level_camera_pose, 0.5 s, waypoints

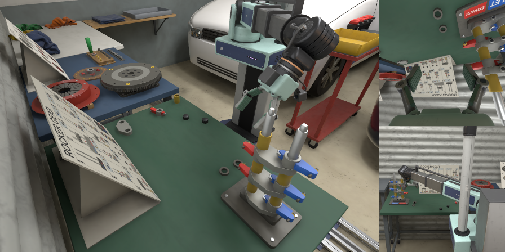R 148 316 455, -57 80 -17, 29 0 -96, 86. Camera 1264, -1 60 80, 100 2 0
R537579364443580483529500404086

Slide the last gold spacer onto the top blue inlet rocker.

R513593411441581509484500401040
